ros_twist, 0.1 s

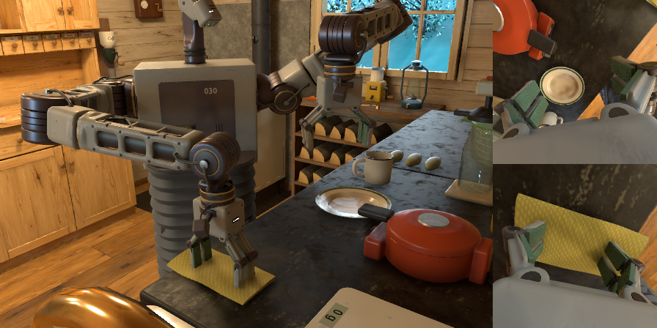R 602 31 916, 0 1 -100, -71 -71 -1, 98. L 457 296 1106, 0 0 -100, 0 -100 0, 112. Camera 1309 7 1383, -94 10 -34, 12 99 -3

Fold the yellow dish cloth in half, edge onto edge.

right_twist: {linear: {x: -0.060, y: -0.060, z: -0.002}, angular: {x: 0.00, y: 0.00, z: 0.00}}
right_gripper: {position: 0.098}
left_twist: {linear: {x: -0.002, y: -0.003, z: 0.001}, angular: {x: 0.00, y: 0.00, z: 0.00}}
left_gripper: {position: 0.112}
